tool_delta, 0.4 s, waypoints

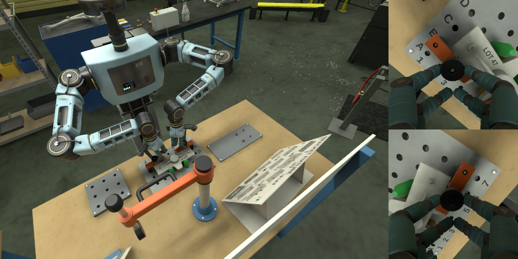R -217 759 528, 0 100 0, -89 0 46, 27, tips 19 -23 130, 19 20 130, -19 8 126, -19 -7 126. L -111 760 600, 0 100 0, -13 0 -99, 27, tips 19 20 130, 19 -23 131, -19 -9 126, -19 8 126. Base. Camera 862, -4 74 67, 100 5 0

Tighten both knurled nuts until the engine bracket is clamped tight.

R500499499500500513484t500532485i500459474m500474483r500526482 L500498500499500512484t500470486i500546471m500528482r500473482 B500500500
